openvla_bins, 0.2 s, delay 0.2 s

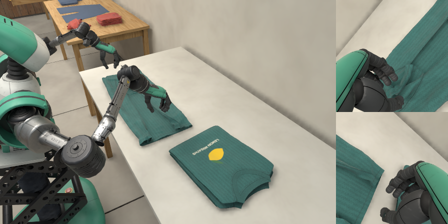R -46 -16 1070, 4 80 60, 89 -30 35, 26, tips 15 26 124, 21 67 126, 4 67 125, -13 68 122, -28 70 110. L -300 -242 1359, 3 80 60, -98 14 -14, 26, tips 15 -26 125, 21 -67 125, 4 -67 125, -12 -68 121, -27 -69 109. Base. Camera 793, -4 -80 -60

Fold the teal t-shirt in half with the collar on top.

124 134 131 127 118 121 86 128 126 128 128 130 128 128 130 128 128 130 127 128 130 128 138 133 130 128 134 132 84 128 130 127 128 126 128 128 126 128 128 126 128 128 125 128 128 128 128
